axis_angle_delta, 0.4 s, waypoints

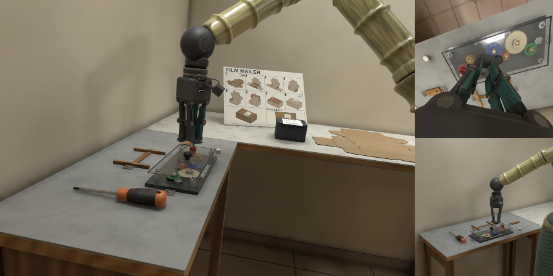R 728 -208 96, 0 0 -100, 64 77 0, 18. Base. Camera 624 590 293, 7 -97 -25, -99 -10 9

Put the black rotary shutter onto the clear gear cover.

position: -0.4 -6.0 -0.8; rotation: -0.95 0.30 -0.01 0.3; gripper: 0.0
base: 0.0 0.0 0.0
